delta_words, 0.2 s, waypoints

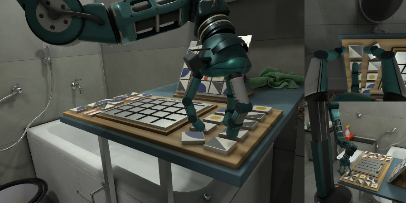R 115 145 374, -3 100 -3, -30 2 95, 52, tips 0 -35 153, 29 17 153, -29 17 153. Base. Camera 211, -2 24 97, 100 8 0

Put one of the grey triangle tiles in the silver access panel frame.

R left 9 down 1 near 3 tipaway 0 open 1t500501499i500500500m500500500 B509500497
